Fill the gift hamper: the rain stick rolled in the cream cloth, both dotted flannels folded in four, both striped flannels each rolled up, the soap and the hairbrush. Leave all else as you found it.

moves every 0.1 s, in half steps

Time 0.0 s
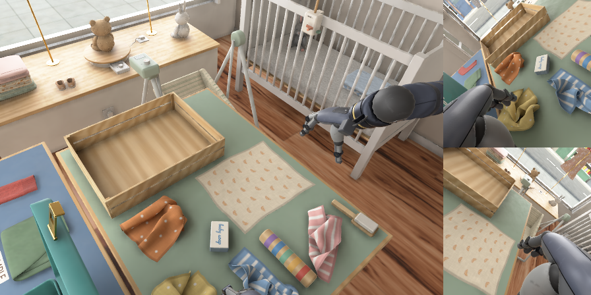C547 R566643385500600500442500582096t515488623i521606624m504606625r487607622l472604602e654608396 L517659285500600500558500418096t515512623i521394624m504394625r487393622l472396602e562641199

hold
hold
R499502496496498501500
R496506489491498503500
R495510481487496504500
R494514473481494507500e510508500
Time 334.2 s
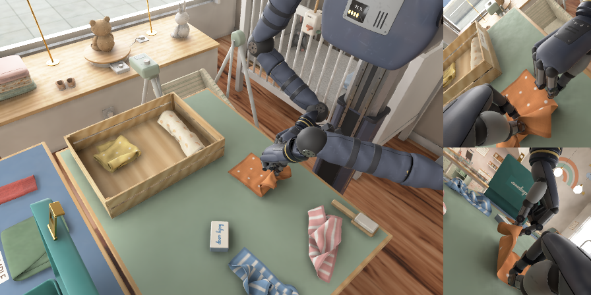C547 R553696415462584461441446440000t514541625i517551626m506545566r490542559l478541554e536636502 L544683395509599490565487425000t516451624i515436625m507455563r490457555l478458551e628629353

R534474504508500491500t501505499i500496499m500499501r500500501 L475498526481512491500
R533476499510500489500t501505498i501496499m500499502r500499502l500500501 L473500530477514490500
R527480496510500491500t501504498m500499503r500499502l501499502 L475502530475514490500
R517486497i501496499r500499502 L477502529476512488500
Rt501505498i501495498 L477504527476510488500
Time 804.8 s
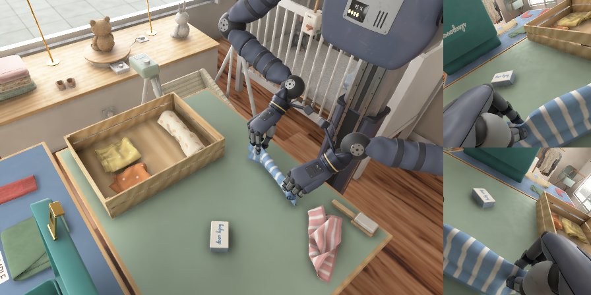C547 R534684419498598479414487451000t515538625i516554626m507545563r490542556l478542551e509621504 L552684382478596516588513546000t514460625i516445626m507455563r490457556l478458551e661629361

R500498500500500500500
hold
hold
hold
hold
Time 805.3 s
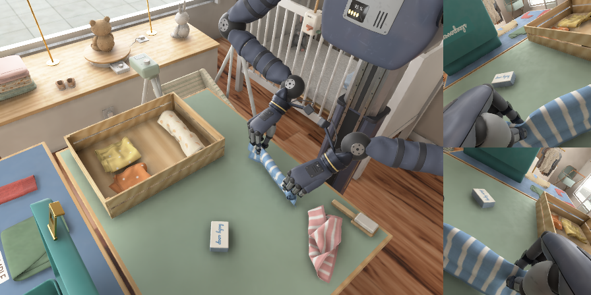C547 R534684419498598479414488451000t515538625i516554626m507545563r490542556l478542551e509621504 L552684382478596516588513546000t514460625i516445626m507455563r490457556l478458551e661628361

R502504500 L500504502500500498500
R502508502502500498500 L502508502503500496500
R504510503503500494500 L504512503503500494500
R506512503504500490500 L506514501503500492500
R506516503506500489500 L506514503506500489500
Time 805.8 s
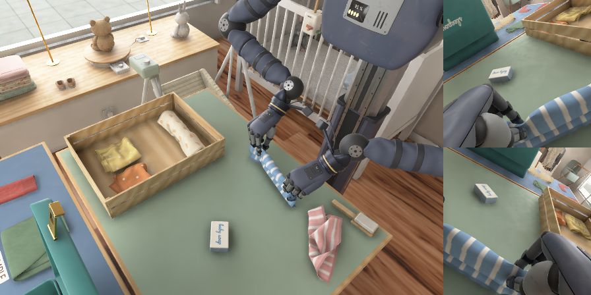C547 R535687419503598482413493451000t515538625i516554626m507545563r490542556l478542551e509621504 L553687383483597518588507547000t514460625i516445626m507455563r490457556l478458551e659629361

R507516505509500485500 L508514503509500485500
R511514506509500481500 L509514506509500481500
R511514506512500478500e487490494 L511514506512500478500
R511514506512500476500 L513514506512500476500
R511512506514500476500 L513514506512500476500
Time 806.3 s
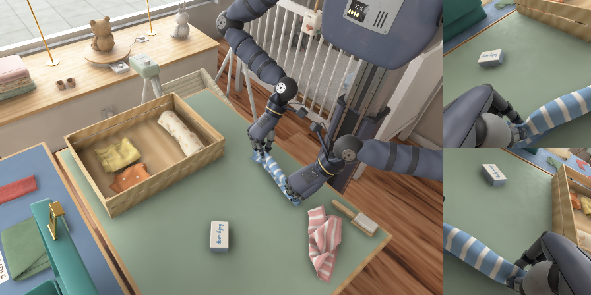C547 R539691421521597491414514451000t515537625i516553626m507545563r490542556l478542551e507620503 L557691385501596528587486546000t514461625i516445626m507455563r490457556l478458551e654628357

R513512508514500476500 L513512506512500476500
R513512506512500476500i503482493 L511512506512500476500
R511512506512500478500 L513512508514500476500
R511512506512500478500 L513512508512500478500
R511512506512498478500 L511512506512500478500
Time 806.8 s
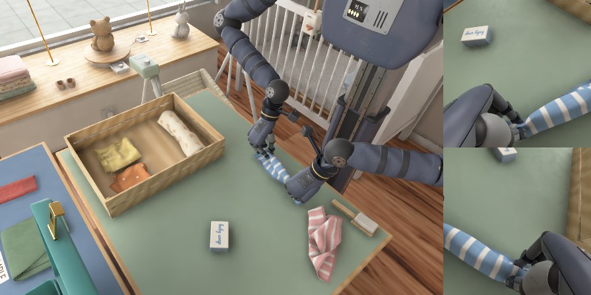C547 R543694423541591502419538455000t516537625i518553626m507545563r490542556l478542551e505618502 L561694387521590539582463544000t514461625i516445626m507455563r490457556l478458551e648629355

R509512506512498476500e486490490 L510512504512500478500
R506512503512500478500e484490485 L504510501512500478500
R502512500512500478500 L500510500512500478500
R498510500512500478500 L498512500512500476500
R496510499512500478500 L498512500512500476500e458500495
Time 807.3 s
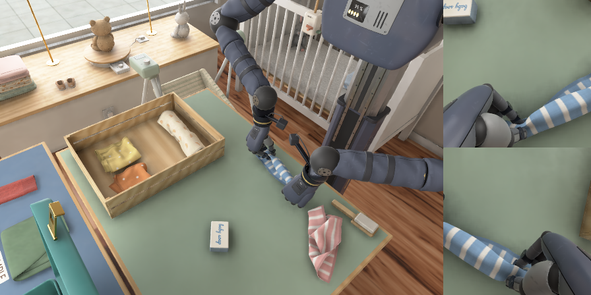C547 R544696424559580512430558460000t516537625i518553626m507545563r490542556l478542551e502616499 L562696388539579548571441538000t514461625i516446626m507455563r490457556l478458551e640630354

R496508497511500480500 L496510497511500480500
R496508497509500481500t501519493 L496508497509500483500
R498506498507500485500 L498506498507500485500
R498504500506500489500 L498502500506500489500
L498502500
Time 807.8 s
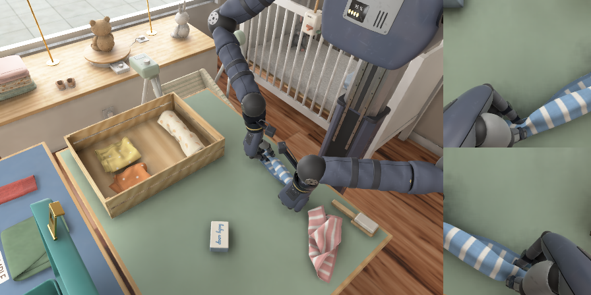C547 R544698424570570518439570464000t516537625i518553626m507545563r490542556l478542551e501615495 L562698388549569554563429533000t514461625i516446626m507455563r490457556l478458551e632630354

R500500500
hold
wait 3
R500502502
hold
hold
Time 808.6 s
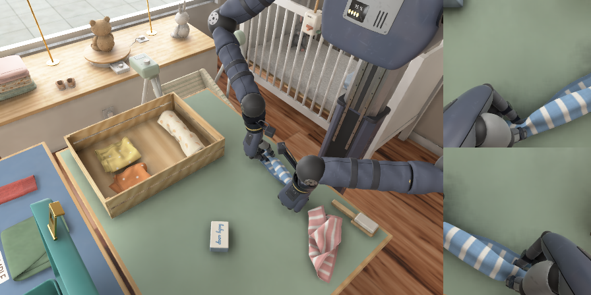C547 R544698424570570518438570464000t516537625i518553626m507545563r490542556l478542551e501615495 L562698388549569554563430533000t514461625i516446626m507455563r490457556l478458551e631630354

hold
Rt501516494i501485494m500500501r500500501 L502498500t502484494i502515494m500500501r500500501
R502498502t500505497i499496498m500499505r500500503l501499503 Lt502495497i501504497m500501505r500500503l501502502
R502496502t499493499i497510500m500501507r500498508l501497505 L502496500t501508499i499491499m500501508r500502508l500501505
R502496500t499489499i497514499m499499509r500499506l500498504 Lt501512499i499487499m500501509r500501506l500502505
R500496500t499488500i497515499m499499507r500499503 L500496500t501514500i499486500r500501503
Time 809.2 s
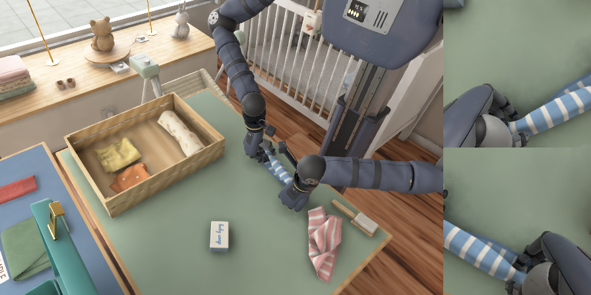C547 R544697424569570518438570464009t515530624i516563626m506544572r490541563l478539556e501615496 L562697388549569554563430533008t515469624i515436625m507456572r490459563l478461556e632630354

R502494500t500493500i499508499m500499504r500500502l500500502 L500496500t500508500i499493500r500500502l500500502
Rt500498500i499502500 L500496500t500503500m499500502r500500502l501500502
R502496500r500500502 L502498500r500500502
R500498500r500500502l500500502 L502498500t500499500r500500502l501500502
Li500501500
Lr500501501
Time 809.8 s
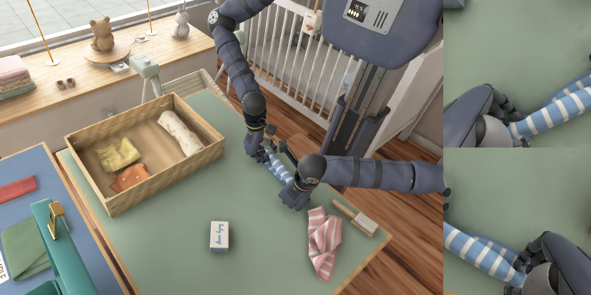C547 R544696424569570518438570464015t515526624i515568625m507543574r490541566l478539559e500615496 L562696388549569554563430533014t515474624i515432625m506457574r490459566l479461559e632629354

Rl501500501
hold
R498500500 L496500499
R494498497 L494498497
R491496494 L490496496
R487496494 L489496494
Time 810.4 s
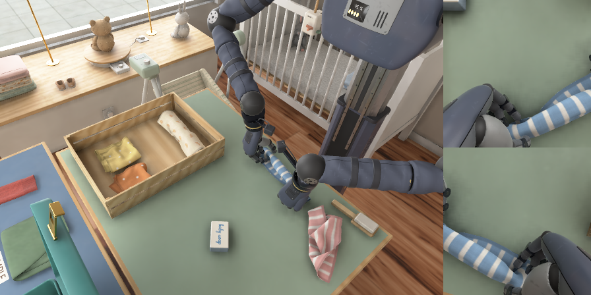C547 R543696424570570518439570464015t515526624i515568625m507543574r490541566l479539560e500615496 L561696387549569554563430533014t515474624i515432625m506457574r490460566l479461559e631629354

R485492491 L485494491
R485488491 L486488490
R487480490500500502500 L484480489500500502500
R491470490497500508500 L484472487497500506500
R493458491491500515500 L486462486494500511500
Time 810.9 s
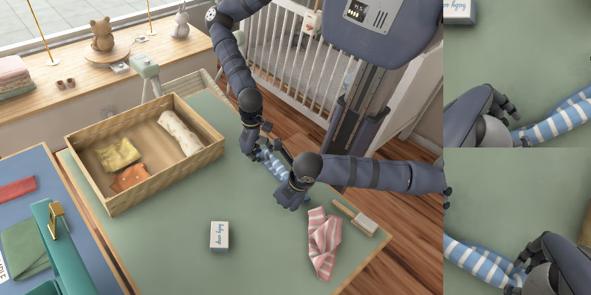C547 R540691421567573516436567463015t515526624i515568625m507543574r490541566l479539560e498613495 L557691384547571553565432534014t515474624i515432625m506457574r490460566l479461559e629628352

R495450491489500520500 L490456484491500517500
R499458494488500522500 L498462488489502518500
R505472495490500523500e498498502 L506474489489502518500
R511484498490498523500 L514482490489506520500
R513488496490498523500 L518484489488510522500
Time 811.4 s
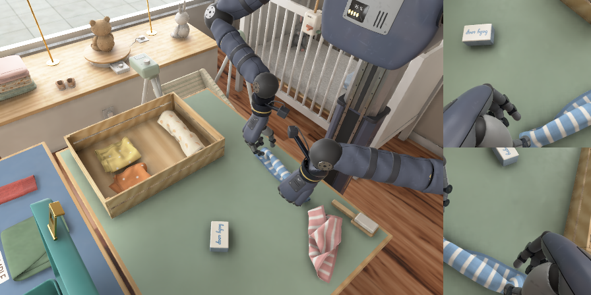C547 R539683419552585509425551457015t515526624i515568625m507543574r490541566l479539560e498612497 L557684381536582545575446538014t515474624i515432625m506457574r490460566l479461559e636626348

R516490499492498523500 L524486488488514522500
R520490501492496523500 L527486486486516524500
R522492502492496525500 L529488486486520526500
R522494500492496525500 L531488487486522526500
R523494498492496525500 L531490485486522526500
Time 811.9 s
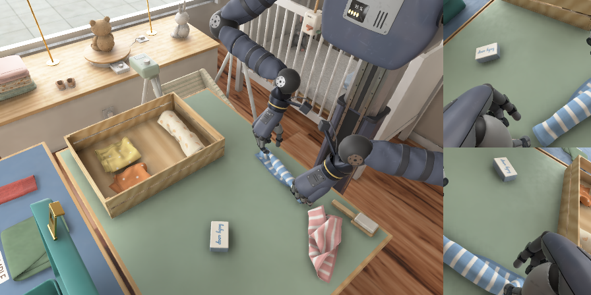C547 R544681419530595503417527451015t515526624i515568625m507543574r490541566l479539560e502617495 L564680376520594527592472529014t515474624i515432625m506457574r490460566l479461559e651620345

R522494500494496525500 L531492485484522526500
R520496499494496525500e520522479 L529494484484524526500
R520498499492498523500e520520477 L529496486486524526500
R519498497492500521500 L524498488488522524500
R517498495492500521500 L522500491490520525500
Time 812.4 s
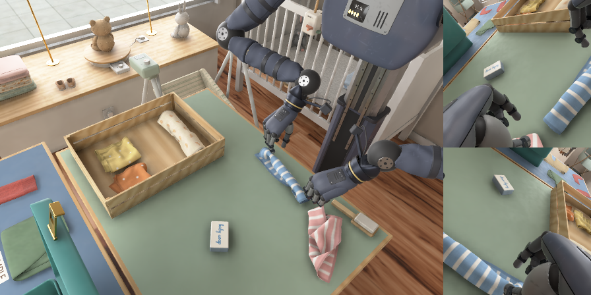C547 R549680418509600496415506448015t515526624i515568625m507543574r490541566l479539560e508623490 L570679372501599511599498511014t515474624i515432625m506457574r490460566l479461559e666611342

R517500495492500521500 L517500493492518525500
R517502495495500519500 L515500492492518525500
R515500492495500519500 L516502490494520523500
R515502492493500519500 L516504490496520524500
R515502492493502517500 L515506492500520524500
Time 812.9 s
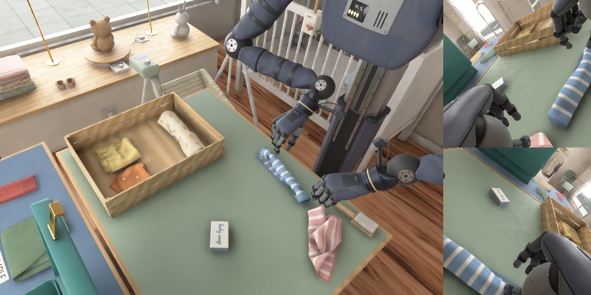C547 R552680416491599490415487449015t515526624i515568625m507543574r490541566l479539560e515628485 L574680370480598507598520493014t515474624i515432625m506457574r490460566l479461559e675604342

R515502492495502517500 L513506492500522526500
R516504490493502517500 L513506492502524527500
R516504490493502517500 L511506492504524525500
R516504488493502515500e536518492 L510508491504524525500
R516504488493502515500e539520496 L509510493504524525500
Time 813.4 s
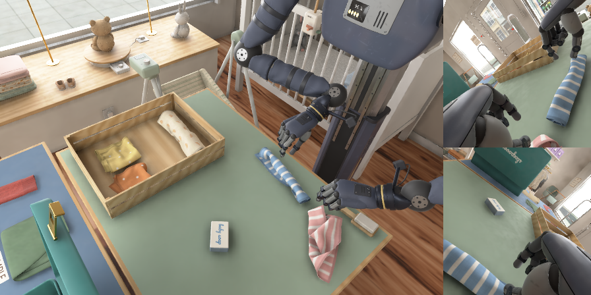C547 R556681413476596484417471451015t515526624i515568625m507543574r490541566l479539560e523633481 L576681368461591515586542473014t515474624i515432625m506457574r490460566l479461559e676599339

R514506490494504513500e537518496 L509510495504522523500
R511504492496504512500e533514497 L507508497505520521500
R510504491496502510500e528510501 L504508499505516517500
R507504493497502506500e522508504 L502506498504512511500
Re512506504
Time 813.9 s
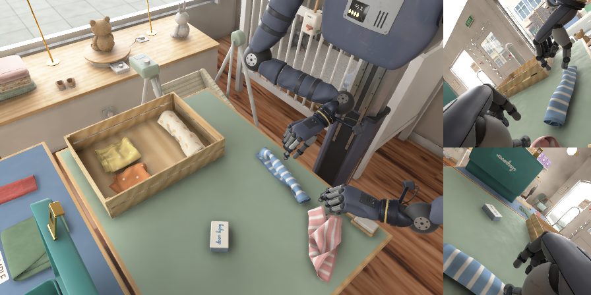C547 R558682411468593482419463455015t515526624i515568625m507543574r490541566l479539560e531637481 L577683367450583525575555463014t515474624i515432625m506457574r490460566l479461559e673601338

R500500500500500502500 L498500500500502502500
hold
L500500500
hold
Rt500496501i500505501m499500504r500499501
Rt500485502i501515502m499502519r500497512l500499504
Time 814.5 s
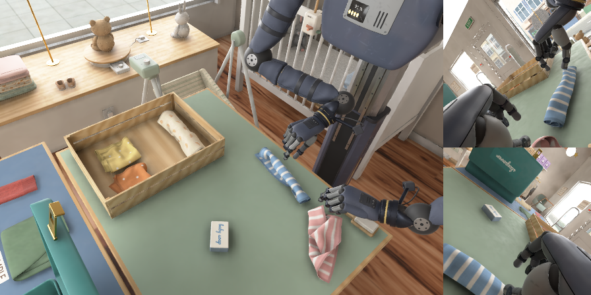C547 R558682411467593482419462455019t515524625i515571626m506543577r490540567l479539560e531637481 L577683367450583525574556462014t515474624i515432625m506457574r490460566l479461559e672601338

Rt500472501i501528501m498522542r498509538l500501526
Rt500469498i504527499m498555545r497540553l497523546
Rt500477497i503521497m498553529r496565540l491558539
Ri505511497m500535507r499549517l492562515
Rm500517500r501525500l496539496
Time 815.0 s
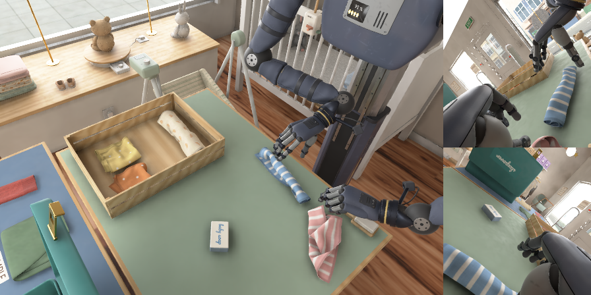C547 R558682411467593482419462455096t515489623i520603625m504599626r487597624l471596607e531637481 L577683367450583525574556462014t515474624i515432625m506457574r490460566l479461559e672601338

Ri502503499m500509499r501512498l501514494
Rt500504501i500499500m500498500r500504498l501500500
R500504498500500498500t500514501i500491500m500489499r500492499l501491504
R499510496503500494500t500515501i500490500m500488500e506502511
R497516493503502492500t500512500i500491499m500488500r500489500l500491504e510504514
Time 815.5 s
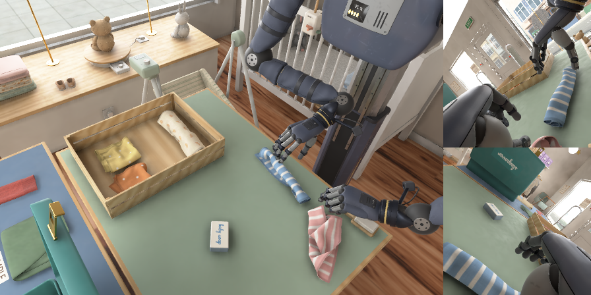C547 R558683410469594483418465454076t515502625i521593626m504593625r488595622l473593608e532637481 L577683367450583525574556462014t515474624i515432625m506457574r490460566l479461559e672601338

R495520491506502491500t500511500i500491499m500488500r500488500l500491502e510504514
R496524489506502489500t500506500i500490500m500495500r500490500
R496526489506502487500t500505500i500495500m500495500r500495500l500496500
R495526491506500487500t500501500i500499500m500499500r500498500
R495524491506500489500t500506500i500498500m500497500
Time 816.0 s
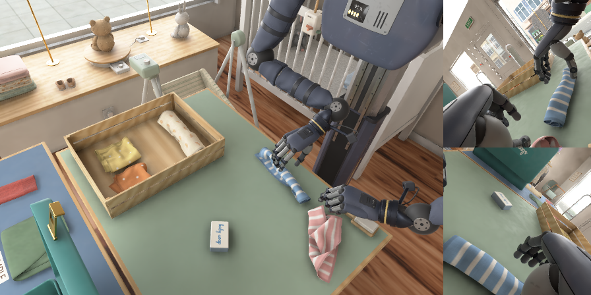C547 R557690408479597489415476454059t515510624i521584625m504584625r488584622l472585609e533638483 L577683367450583525574556462014t515474624i515432625m506457574r490460566l479461559e672601338

R495522495503500492500t501500500i500499500m500499500r500499500
R496520497503500492500t500505500i500496500m500498500
R498520500503500492500t500498500i500499500m500499500
R498520498503500494500t500499500
R498518498503500494500i500501500
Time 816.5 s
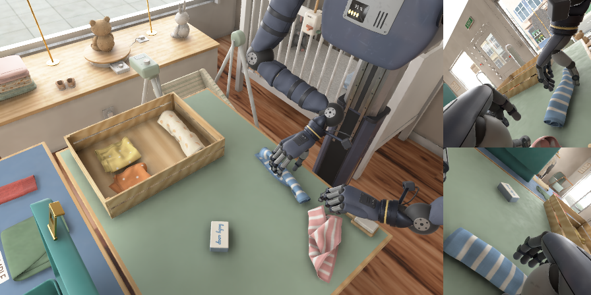C547 R557696407485599492413483453055t515512625i521581625m504582625r488583622l472585609e533638483 L577683367450583525574556462014t515474624i515432625m506457574r490460566l479461559e672601338

R498516498t500499500
R498514500503500496500
R498512500
R498510500500500498500
R500506500
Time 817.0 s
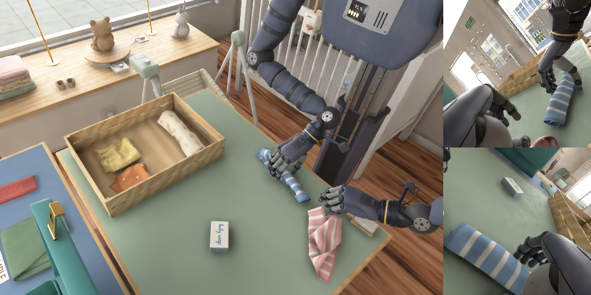C547 R556699407488599493413486453055t515512624i521582625m504582625r488583622l472585609e534638483 L577683367450583525574556462014t515474624i515432625m506457574r490460566l479461559e672601338

hold
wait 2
Rt500505500i500495500m500495500r500495500l500495500
hold
R498502500500500500500i500495500m500495500r500495500l500495500
Rt500504500i500495500m500495500r500495500l500495500
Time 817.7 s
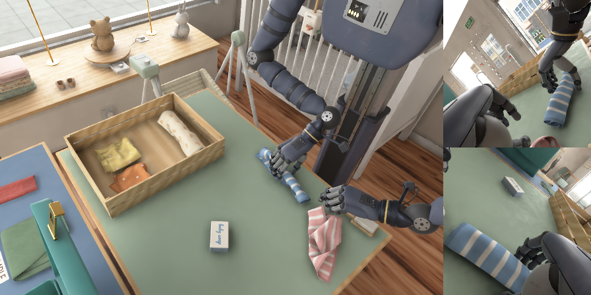C547 R557699407489599493413487453046t515515624i521577625m504577625r488578622l472579609e534638483 L577683367450583525574556462014t515474624i515432625m506457574r490460566l479461559e672601338

R496502499502500500500t500504500i500495500m500495500r500495500l500495500
Rt500504500i500495500m500495500r500495500l500495500
R498500500500500500500t500505500i500495500m500495500r500495500l500495500
Rt500505500i500495500m500495500r500495500l500495500
R500500500500500498500t500505500i500495500m500495500r500495500l500495500
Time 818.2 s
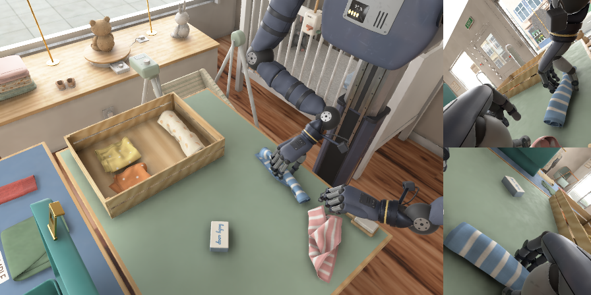C547 R556699407489599494413487453032t515521625i521568625m504568625r488570622l472571609e533638483 L577683367450583525574556462014t515474624i515432625m506457574r490460566l479461559e672601338

Rt500505500i500495500m500495500r500495500l500495500
Rt500505500i500495500m500495500r500495500l500495500
Rt500505500i500495500m500495500r500494500l500495500
Rt500505500i500495500m500495500r500494500l500495500
Rt500506500i500495500m500495500r500494500l501495500
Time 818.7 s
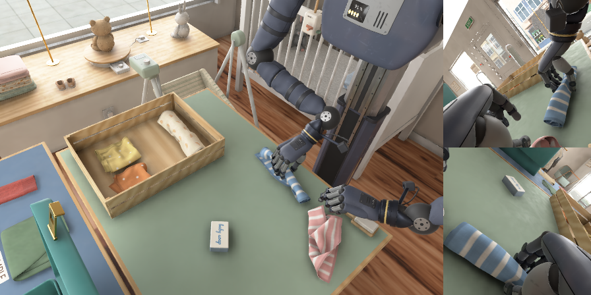C547 R556699407490599494413488453017t515528625i521561626m504561625r488561622l472563609e533638483 L577683367450583525574556462014t515474624i515432625m506457574r490460566l479461559e672601338

R500500500502500498500t500506500i500495500m500495500r500494500l501495500
Rt500506500i500494500m500495500r500494500l500495500
Rt500506500i500494500m500495500r500494500l500495500
Rt500507500i500493500m500494500r500494500l500495500
Rt500507499i500493499m500494499r500494500l500495500
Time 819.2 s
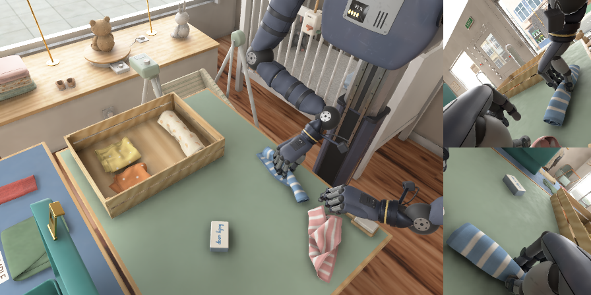C547 R556699407490599495413489453004t515535625i521555627m504553626r488552622l472555609e533638483 L577683367450583525574556462014t515474624i515432625m506457574r490460566l479461559e672601338

Rt500508499i500492498m500494499r500494499l500495500
Rt500505498i500494498l500495500
R500498502t501510497i500494498m500498499
R500496502t501516495i499492497m501496498e494498497
R498492500500502500500e492498497
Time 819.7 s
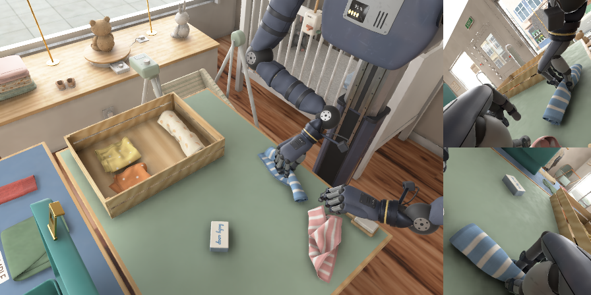C547 R556698407490599495413489453002t515534626i521549625m504552626r488547621l472549609e533637483 L577683367450583525574556462014t515474624i515432625m506457574r490460566l479461559e672601338

R498486500i499494498e494498499
R498480500
R498478500498500500500
R498474500
R498472500
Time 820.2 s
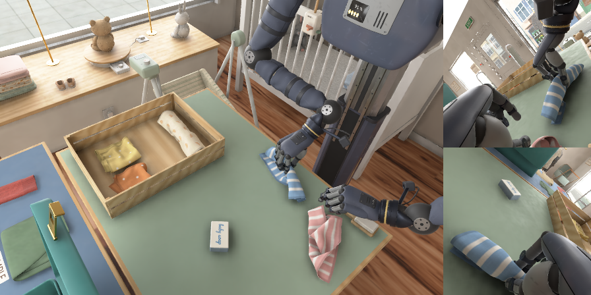C547 R556693407491599494412489453002t515534626i521550626m504552626r488547621l472549609e531637483 L577683367450583525574556462014t515474624i515432625m506457574r490460566l479461559e672601338

R494470499
R492468501
R490464500500498500500
R488460502500496500500e478490500
R486460502e476490498
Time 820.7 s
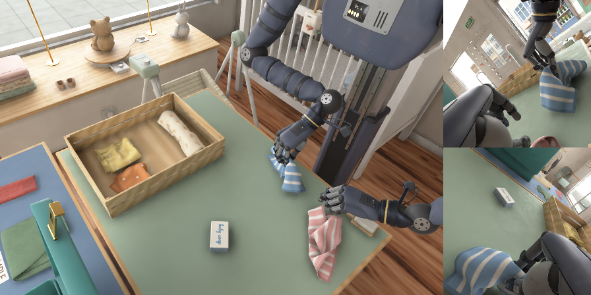C547 R553683407491599494413489452002t515534626i521550626m504552626r488547621l472549609e528636484 L577683367450583525574556462014t515474624i515432625m506457574r490460566l479461559e672601338

R484464501500498500500
R488470500500498500500
R492476501500498500500
R494484501500498500500
hold
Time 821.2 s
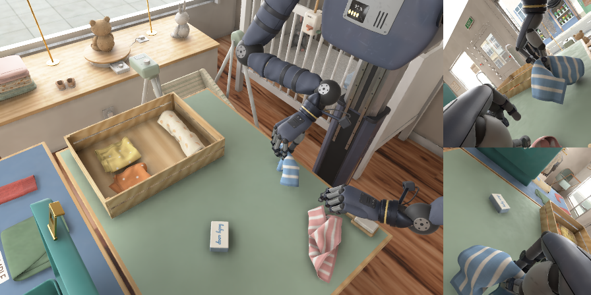C547 R551677407491599494414489450002t515534626i521550626m504552626r488547621l472549609e524634484 L577683367450583525574556462014t515474624i515432625m506457574r490460566l479461559e672601338

hold
hold
hold
hold
hold
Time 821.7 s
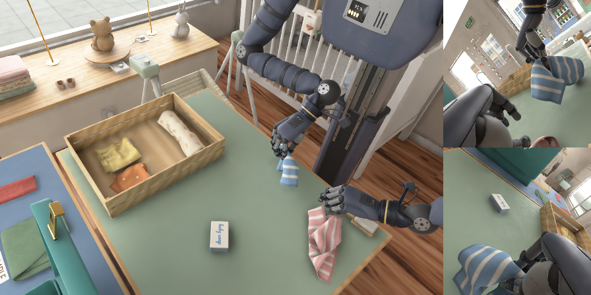C547 R551677407491599494414489450002t515534626i521550626m504552626r488547621l472549609e524634484 L577683367450583525574556462014t515474624i515432625m506457574r490460566l479461559e672601338

hold
hold
hold
hold
hold
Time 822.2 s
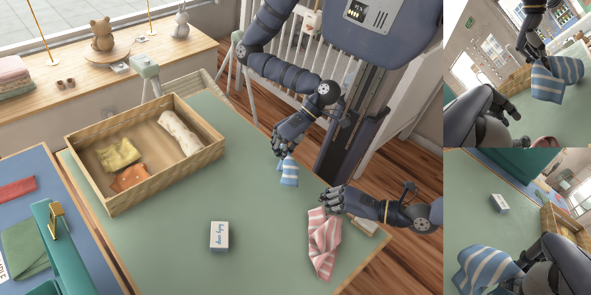C547 R551677407491599494414489450002t515534626i521550626m504552626r488547621l472549609e524634484 L577683367450583525574556462014t515474624i515432625m506457574r490460566l479461559e672601338

hold
hold
hold
hold
R492500501500498500500
R484500501500496500500
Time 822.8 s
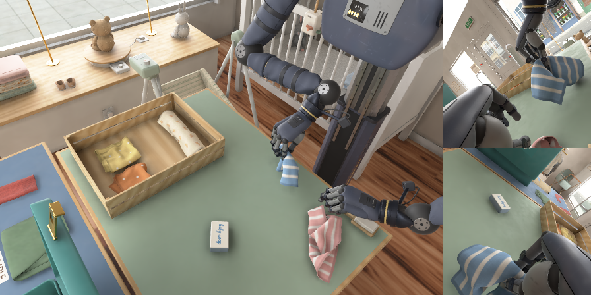C547 R551677407491599494414489450002t515534626i521550626m504552626r488547621l472549609e524634484 L577683367450583525574556462014t515474624i515432625m506457574r490460566l479461559e672601338

R473502504500496500500
R469504505500494500500
R465506504500492500500
R469508503500492500500
R475510502500494500500
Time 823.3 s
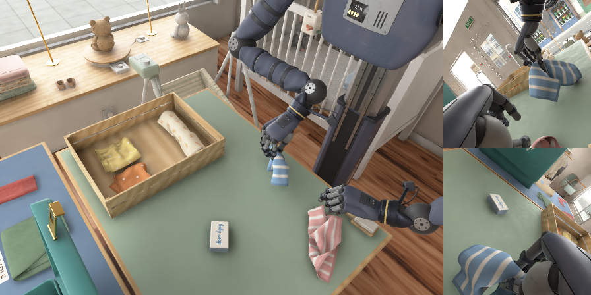C547 R543678408491599494417489446002t515534626i521550626m504552626r488547621l472549609e517630489 L577683367450583525574556462014t515474624i515432625m506457574r490460566l479461559e672601338

R483512503500494500500
R494516501500496498500e489492502
R502518500502496498500
R504522499503496496500
R506526499503496494500
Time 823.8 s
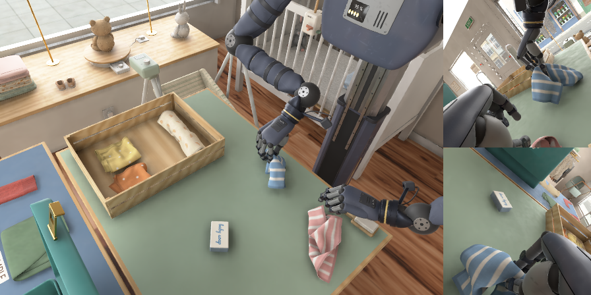C547 R541683408493600495419491441002t515534626i521550626m504552626r488547621l472549609e515629490 L577683367450583525574556462014t515474624i515432625m506457574r490460566l479461559e672601338

R508526499503498494500
R510524500505498495500
R510520500505498493500
R512518500506500491500
R514516498508500489500
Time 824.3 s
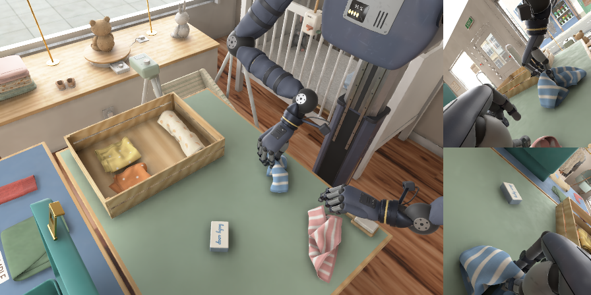C547 R543689408499600499420499440002t515534626i521550626m504552626r488547621l472549609e517630489 L577683367450583525574556462014t515474624i515432625m506457574r490460566l479461559e672601338

R516514499508500487500
R516514499510500487500
R516516501510500487500e500502486
R516514501510500487500
R514512502510500486500
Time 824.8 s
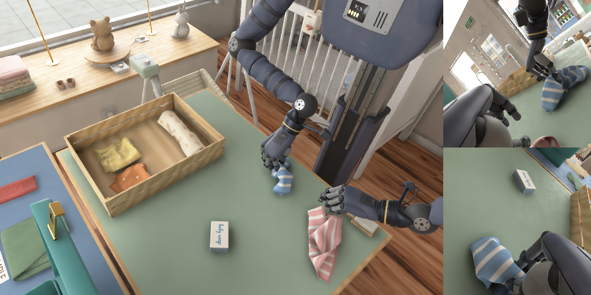C547 R548693408511599508421513441002t515534626i521550626m504552626r488547621l472549609e518630486 L577683367450583525574556462014t515474624i515432625m506457574r490460566l479461559e672601338

R514512502510500486500
R512514502508500487500
R512514502508502487500
R510512502510504486500
R510510502510502486500
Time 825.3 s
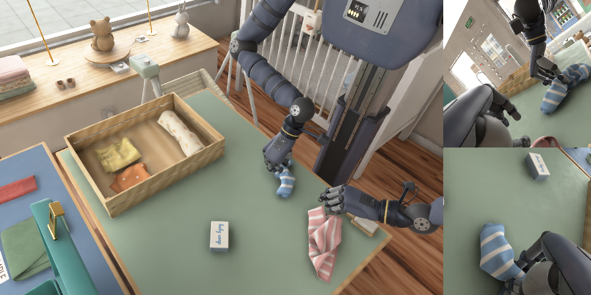C547 R552696409523596517423529444002t515534626i521550626m504552626r488547621l472549609e519631485 L577683367450583525574556462014t515474624i515432625m506457574r490460566l479461559e672601338

R508508501508502489500
R506508503506502491500
R506506503505502493500
hold
hold
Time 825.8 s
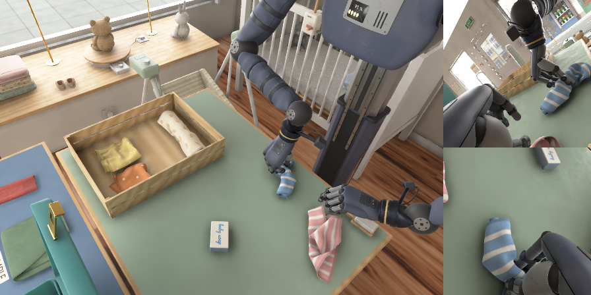C547 R554698410531593521424537447002t515534626i521550626m504552626r488547621l472549609e519631484 L577683367450583525574556462014t515474624i515432625m506457574r490460566l479461559e672601338

hold
Rt501515496i500495498m500497498r500502501l500501500
R500498500t500505498i500505501m500506500r499509501l497509501
Rt500491499i500517502m500519501r499519501l499522501
R500496500t500484498i500524500m500523500r500521500l500524500
Rt500483499i500522499m500518499r501520500
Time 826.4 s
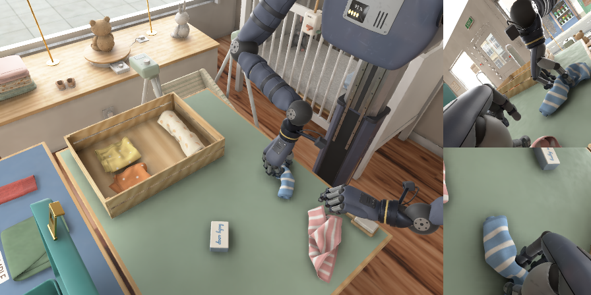C547 R554697410531593521424537447030t515524624i521566628m504571626r487567622l471572610e519631484 L577683367450583525574556462014t515474624i515432625m506457574r490460566l479461559e672601338

Rt500490500i500512498m500508499l501508499
R498498500i500506499l501504499
R500496500r500502499
R500496500
Rt500501500
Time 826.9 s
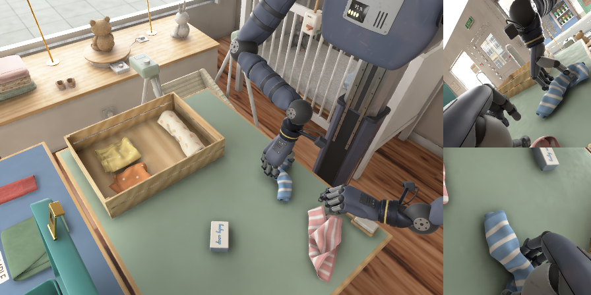C547 R554697410531593521424537447043t515518625i521575626m504576625r488576621l472577609e519631484 L577683367450583525574556462014t515474624i515432625m506457574r490460566l479461559e672601338

R500496500
hold
hold
hold
R498494500
R494488497
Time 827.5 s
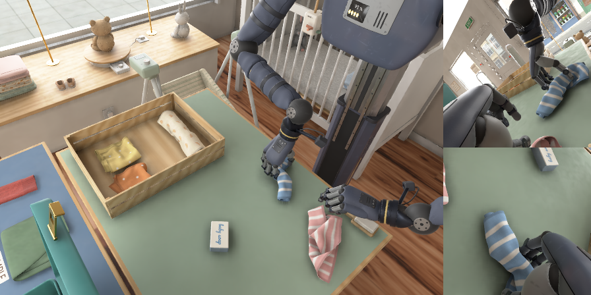C547 R554696410531593521424537447042t515518625i521576626m504576625r488576621l472578609e519631484 L577683367450583525574556462014t515474624i515432625m506457574r490460566l479461559e672601338

R492482497497500504500e488492496
R492476497495500505500
R494472497495500507500
R496470499494500511500
R497470504492500513500
